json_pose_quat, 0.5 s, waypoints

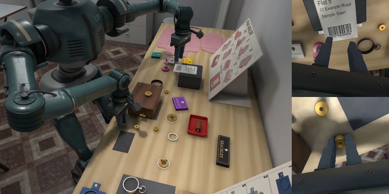R 354 -62 20, 0 -1 -100, 18 -98 1, 18. L 339 357 134, 1 -1 -100, 4 -100 1, 30. Base. Camera 804 -472 646, -48 60 -63, 77 64 2
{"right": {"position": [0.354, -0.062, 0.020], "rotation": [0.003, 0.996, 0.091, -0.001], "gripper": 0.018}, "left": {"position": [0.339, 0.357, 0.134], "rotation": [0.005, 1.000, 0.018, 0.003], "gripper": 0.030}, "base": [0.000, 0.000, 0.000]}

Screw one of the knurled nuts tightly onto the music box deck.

{"right": {"position": [0.350, -0.050, 0.107], "rotation": [0.003, 0.966, 0.258, -0.003], "gripper": 0.000}}
